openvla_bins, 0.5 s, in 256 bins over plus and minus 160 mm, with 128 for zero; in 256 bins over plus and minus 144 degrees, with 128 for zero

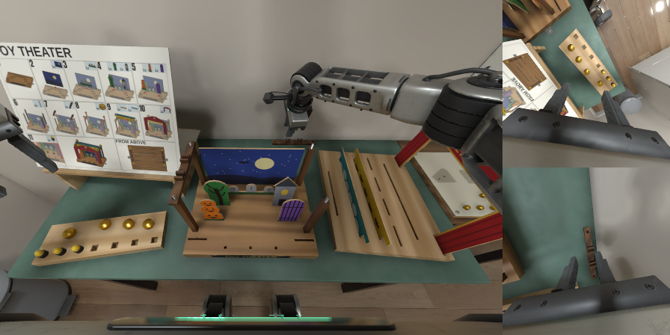R 128 -134 638, -2 37 93, -8 -93 36, 32. L -374 14 303, 0 62 79, -71 56 -43, 60. Base. Head 0 52. Camera 529, 0 -61 -79

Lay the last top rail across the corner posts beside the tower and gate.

140 136 157 129 130 131 75 128 128 128 128 128 128 139 128 128 128 128 128
